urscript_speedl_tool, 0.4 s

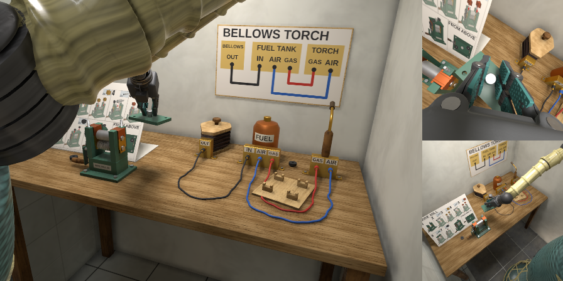R -191 237 968, 0 73 68, 100 0 -1, 21. Base. Camera 474, 1 34 94, 100 -3 0

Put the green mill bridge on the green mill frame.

speedl(in_tool([0.030, -0.127, -0.032, 0.26, 0.00, -0.31]), a=5)
rq_move(227)
set_base([0.000, 0.000, 0.000])
